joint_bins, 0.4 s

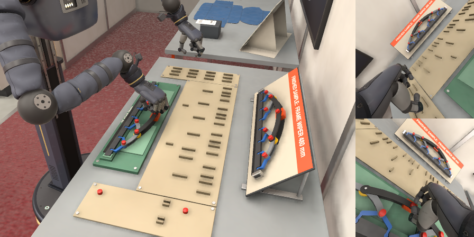R joints 37 24 -80 113 6 -83 71, 413 -2 32, -1 -1 -100, 98 20 -1, 2, tips 18 33 107, 18 57 108, 7 45 63, -10 43 56, -22 42 51. L joints 58 86 -90 132 30 -47 65, 406 320 124, 0 0 -100, -100 9 0, 25, tips 16 -20 106, 16 -75 108, 7 -44 74, -10 -40 65, -21 -39 59. Torso joints 766. Camera 865 -791 658, -34 74 -58, 90 43 2

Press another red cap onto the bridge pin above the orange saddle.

129 128 129 129 129 127 127 24 128 122 129 127 135 129 128 128 130 128 128 129 128 128 128 128 128 128 128 128 128 128 67 128 128 128 128 128 128 128 128 128 128 128 128 128 128 128 128
